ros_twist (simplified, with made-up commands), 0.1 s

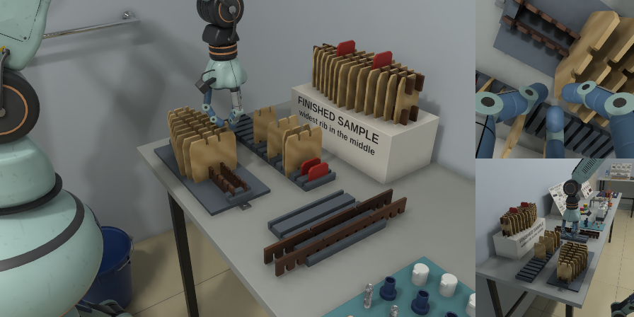R 398 -86 156, 0 -1 -100, 25 97 -1, 16, tips 0 -16 147, 14 8 146, -14 8 146. Base. Camera -193 -730 579, 59 62 -52, 70 -71 -5

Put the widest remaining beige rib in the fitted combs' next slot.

twist: {linear: {x: 0.171, y: -0.161, z: -0.006}, angular: {x: 0.00, y: 0.00, z: 0.00}}
gripper: {position: 0.016}
thumb: {thumb_x: 0.000, thumb_y: 0.000, thumb_z: 0.000}
index: {index_x: 0.000, index_y: 0.000, index_z: 0.000}
middle: {middle_x: 0.000, middle_y: 0.000, middle_z: 0.000}
cmd_vel: {linear: {x: 0.000, y: 0.000}, angular: {z: 0.00}}
